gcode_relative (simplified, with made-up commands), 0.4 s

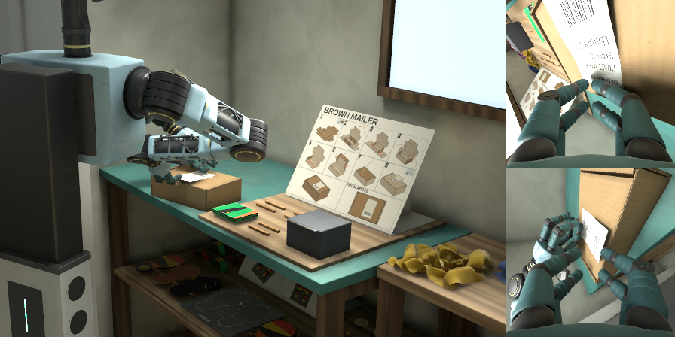R 431 4 967, 87 12 -47, -47 -6 -88, 26, tips 18 -20 130, 19 22 131, -19 19 131, -19 -20 131. L 579 -22 944, 2 -75 -67, 45 60 -66, 2, tips 18 8 130, 19 -10 131, -19 -10 131, -19 10 131. Base. Camera -1216 -1153 1561, 84 46 -28, 48 -88 2

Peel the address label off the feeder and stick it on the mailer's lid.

T1 G91 G1 X-5.0 Y1.3 Z15.6 A-0.9 B7.2 C0.0 S24.2
T1 M100 (thumb) 0.0 -0.6 0.5
T1 M100 (index) 0.0 -0.1 0.9
T1 M100 (middle) 0.0 1.4 0.1
T1 M100 (ring) 0.0 -1.1 0.5
T2 G91 G1 X0.0 Y0.0 Z0.0 A0.0 B0.0 C0.0 S22.2
T2 M100 (thumb) -0.1 2.5 0.4
